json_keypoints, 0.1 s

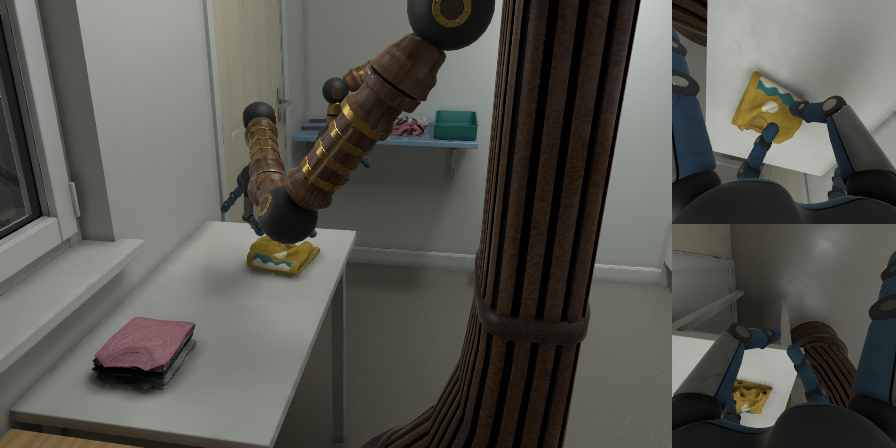R 412 -610 930, -1 0 -100, -81 58 1, 20, tips 0 -20 179, 146 0 158, 0 20 179, -146 0 158. L 516 -171 937, 0 -4 -100, 40 91 -3, 30, tips 0 25 179, 146 0 157, 0 -25 179, -146 0 158. Base. Camera 85 1178 1521, 17 -91 -38, -98 -18 -1
{"right": {"points": [412.8, -610.5, 1049.5, 428.4, -621.8, 929.4, 395.9, -598.5, 929.7], "thumb": [0.0, -19.8, 178.7], "index": [145.9, 0.0, 157.7], "middle": [0.2, 19.8, 178.9], "ring": [-146.0, 0.1, 157.5]}, "left": {"points": [516.3, -166.5, 1057.4, 526.4, -148.0, 936.7, 506.3, -193.6, 938.3], "thumb": [0.0, 24.5, 178.8], "index": [146.4, 0.1, 157.3], "middle": [0.0, -24.9, 178.6], "ring": [-145.8, 0.0, 157.6]}, "base": [0.0, 0.0, 0.000]}

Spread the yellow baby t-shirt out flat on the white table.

{"right": {"points": [412.6, -610.7, 1049.5, 428.1, -622.0, 929.4, 395.8, -598.8, 929.7], "thumb": [0.0, -20.4, 178.6], "middle": [0.3, 19.7, 178.9], "ring": [-146.3, 0.1, 157.8]}, "left": {"points": [525.5, -128.7, 1058.5, 535.6, -114.7, 937.1, 512.6, -159.3, 940.4], "index": [146.3, 0.1, 157.4], "middle": [0.0, -25.5, 179.5], "ring": [-145.9, 0.0, 157.5]}, "base": [0.1, 0.0, 0.000]}
